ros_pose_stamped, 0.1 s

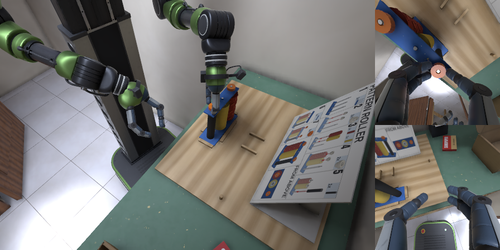R 357 -101 170, 71 0 -70, 0 -100 0, 38, tips 0 -28 146, 12 27 147, -12 27 146. L 426 87 186, -1 0 -100, 76 -65 -1, 27, tips 0 25 143, 12 -19 146, -12 -19 146. Base. Camera 737 -282 687, -48 40 -78, 67 74 -4
right_pose: {position: {x: 0.3569, y: -0.1013, z: 0.1699}, orientation: {x: 0.923, y: 0.000, z: 0.385, w: 0.001}}
right_gripper: {position: 0.0378}
right_thumb: {thumb_x: 0.0000, thumb_y: -0.0277, thumb_z: 0.1457}
right_index: {index_x: 0.0115, index_y: 0.0274, index_z: 0.1466}
right_middle: {middle_x: -0.0115, middle_y: 0.0270, middle_z: 0.1465}
left_pose: {position: {x: 0.4259, y: 0.0874, z: 0.1860}, orientation: {x: -0.908, y: -0.419, z: 0.006, w: 0.005}}
left_gripper: {position: 0.0267}
left_thumb: {thumb_x: 0.0000, thumb_y: 0.0248, thumb_z: 0.1433}
left_index: {index_x: 0.0115, index_y: -0.0191, index_z: 0.1458}
left_middle: {middle_x: -0.0115, middle_y: -0.0187, middle_z: 0.1460}
base: {forward: 0.0000, left: 0.0000, turn_left: 0.000}

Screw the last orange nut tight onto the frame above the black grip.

right_pose: {position: {x: 0.3570, y: -0.1011, z: 0.1699}, orientation: {x: 0.923, y: 0.000, z: 0.385, w: 0.001}}
right_gripper: {position: 0.0377}
right_thumb: {thumb_x: 0.0000, thumb_y: -0.0277, thumb_z: 0.1458}
right_index: {index_x: 0.0115, index_y: 0.0273, index_z: 0.1465}
left_pose: {position: {x: 0.4276, y: 0.0870, z: 0.1863}, orientation: {x: -0.868, y: -0.497, z: 0.000, w: -0.001}}
left_gripper: {position: 0.0006}
left_thumb: {thumb_x: 0.0000, thumb_y: 0.0068, thumb_z: 0.1379}
left_index: {index_x: 0.0115, index_y: -0.0040, index_z: 0.1403}
left_middle: {middle_x: -0.0115, middle_y: -0.0035, middle_z: 0.1405}
base: {forward: 0.0000, left: 0.0002, turn_left: 0.000}
